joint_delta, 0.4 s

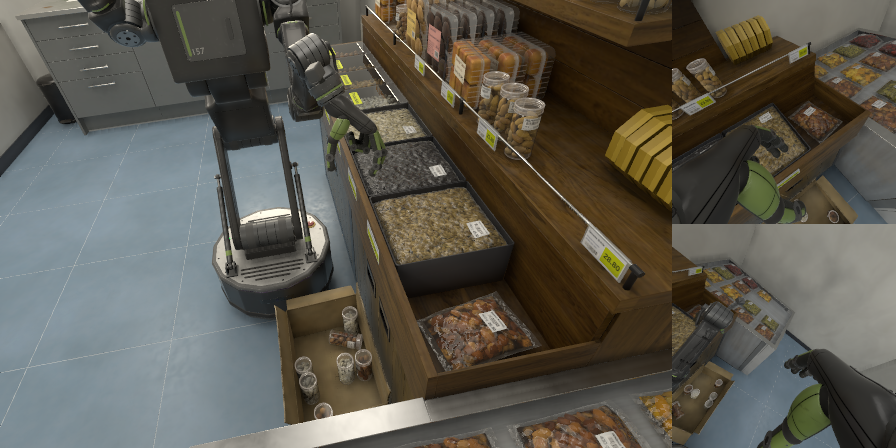R joints 146 15 -87 91 -72 97 -102, 361 14 1318, 0 0 -100, 100 0 0, 96, tips 15 -12 123, 21 106 124, 4 106 125, -13 107 122, -28 104 102. L joints 51 0 1 82 -25 -107 73, 628 275 983, 32 -23 -92, -21 -96 17, 68, tips 15 -5 124, 24 -88 125, 6 -88 125, -10 -40 66, -21 -39 59. Torso joints 415. Camera 1291 162 1419, -75 8 -66, 17 98 -8

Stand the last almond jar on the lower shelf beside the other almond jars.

R500500500499500500500500 L469499500448600579411500t500501500i500500500m500500500r500500500l500500499
